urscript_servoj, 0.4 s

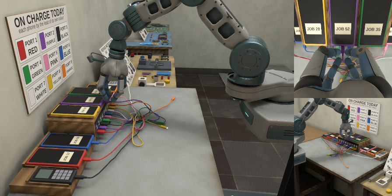R joints -31 44 37 89 -8 45 125, 680 6 127, 18 6 -98, -66 -74 -16, 23, tips 0 -21 158, 21 0 157, 0 21 158, -19 0 157. Torso joints 598. Base. Camera 432 862 530, 11 -90 -42, -99 -12 0
servoj([-0.5345, 0.7751, 0.6378, 1.5452, -0.1426, 0.7899, 2.1755])
rq_move(219)
set_thumb([0.000, -0.021, 0.158])
set_index([0.021, 0.000, 0.157])
set_middle([0.000, 0.021, 0.158])
set_ring([-0.019, 0.000, 0.157])
set_torso([0.598])
set_base([0.000, 0.000, 0.0000])

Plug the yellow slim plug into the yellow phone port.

servoj([-0.5446, 0.7964, 0.5552, 1.5856, -0.1519, 0.8316, 2.1757])
rq_move(221)
set_thumb([0.000, -0.020, 0.157])
set_index([0.020, 0.000, 0.157])
set_middle([0.000, 0.020, 0.158])
set_ring([-0.020, 0.000, 0.158])
set_base([0.000, 0.000, 0.0004])
